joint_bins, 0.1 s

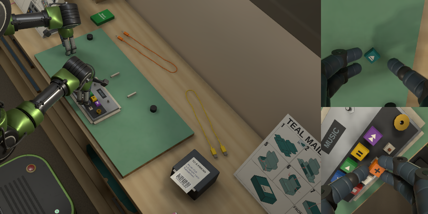R joints -23 -15 102 18 -50 151, 386 -64 71, 0 0 -100, -71 -71 0, 12, tips 0 -15 145, 12 13 146, -12 14 147. L joints -12 0 84 -40 -90 -82, 456 211 56, 0 0 -100, 11 99 0, 33, tips 0 26 146, 12 -24 147, -12 -24 147. Torso joints 804. Base. Camera -6 -851 1215, 42 42 -80, 80 -60 10

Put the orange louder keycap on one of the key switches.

127 128 127 125 129 134 0 128 128 128 128 128 128 128 128 128 128 128 128 128 128 128 68 128 128 128 128 128 128 128 128 128 128 128 128 128
